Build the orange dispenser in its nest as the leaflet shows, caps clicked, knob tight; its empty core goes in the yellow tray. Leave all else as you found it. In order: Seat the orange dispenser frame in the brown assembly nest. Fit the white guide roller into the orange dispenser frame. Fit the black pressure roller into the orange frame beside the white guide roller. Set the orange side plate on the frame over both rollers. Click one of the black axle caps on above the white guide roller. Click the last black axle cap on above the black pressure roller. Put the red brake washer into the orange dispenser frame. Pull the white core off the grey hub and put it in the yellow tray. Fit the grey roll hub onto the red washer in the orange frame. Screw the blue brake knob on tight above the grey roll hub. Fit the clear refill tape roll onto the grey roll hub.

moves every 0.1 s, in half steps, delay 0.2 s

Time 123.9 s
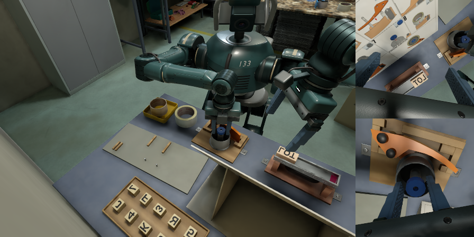C544 R527650382500600501600500502038e464603421 L553600338474597499494500600110e625587365

R500500500500386500500
R500500500498394500500
R500500500498434500500
R500500500500476500500
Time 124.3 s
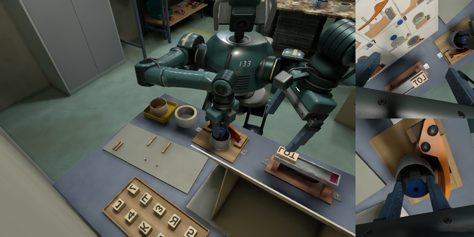C544 R527650382500600501573499568038e464606420 L553600338474597499494500600110e625587365

hold
hold
R500498502500500500500
R502496502500500500480
hold
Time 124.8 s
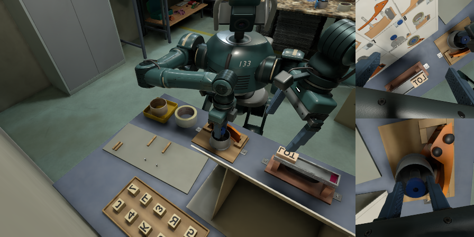C544 R527650382500600501558499581038e464608420 L553600338474597499494500600110e625587365

hold
hold
hold
hold
